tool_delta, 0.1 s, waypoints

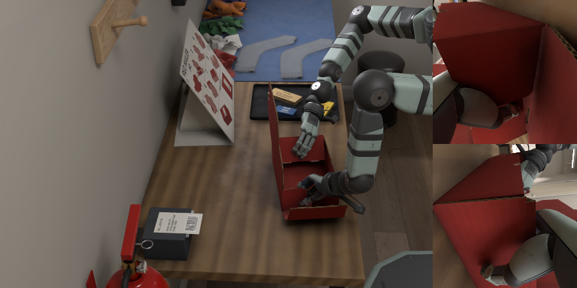R 194 1060 1486, -53 80 -26, 3 -29 -96, 49, tips 12 14 104, 17 78 105, 3 72 105, -10 66 103. L 180 1080 1277, -67 74 -1, 0 -1 -100, 0, tips 13 -35 104, 18 -45 106, 4 -44 105, -11 -42 101. Base. Camera 1105, -3 57 82, 100 5 0

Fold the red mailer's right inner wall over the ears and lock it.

R501498503501498499499t500501500i501499500m501499500r500496500 L503500505500497500500t500475487i498523488m500508495r501504498 B500500500
